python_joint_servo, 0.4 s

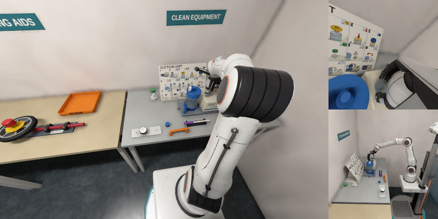R joints 24 13 100 -32 39 26, 635 -286 163, 0 1 -100, 71 -71 0, 42, tips 21 34 176, 34 97 178, 9 97 178, -14 61 79, -31 60 72. Torso joints 465. Base. Camera 19 144 691, 67 -9 -74, -14 -99 0
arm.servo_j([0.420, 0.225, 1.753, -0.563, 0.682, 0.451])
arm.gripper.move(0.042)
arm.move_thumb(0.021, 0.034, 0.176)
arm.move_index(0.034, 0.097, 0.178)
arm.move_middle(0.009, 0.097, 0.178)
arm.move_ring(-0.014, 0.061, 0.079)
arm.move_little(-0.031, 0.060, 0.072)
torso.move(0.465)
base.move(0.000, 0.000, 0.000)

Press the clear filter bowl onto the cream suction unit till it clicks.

arm.servo_j([0.420, 0.227, 1.755, -0.562, 0.680, 0.451])
arm.gripper.move(0.047)
arm.move_thumb(0.021, 0.031, 0.177)
arm.move_index(0.035, 0.100, 0.178)
arm.move_middle(0.009, 0.100, 0.177)
arm.move_ring(-0.015, 0.061, 0.079)
arm.move_little(-0.031, 0.059, 0.073)
